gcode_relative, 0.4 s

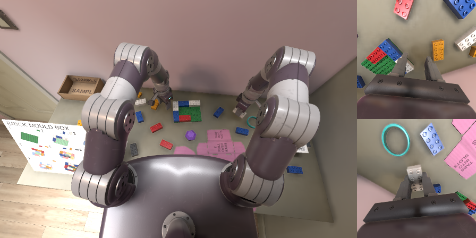R 445 -331 71, 0 0 -100, -73 68 0, 30. L 493 75 70, 1 -1 -100, 69 72 0, 46. Base. Head 0 63. Camera 7 -1 847, 45 0 -89, 0 -100 0

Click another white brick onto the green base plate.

T1 G91 G1 X-4.0 Y83.6 Z0.6 A0.0 B0.0 C16.6 S0.0
T2 G91 G1 X22.9 Y40.8 Z-2.7 A0.0 B0.4 C15.6 S46.2
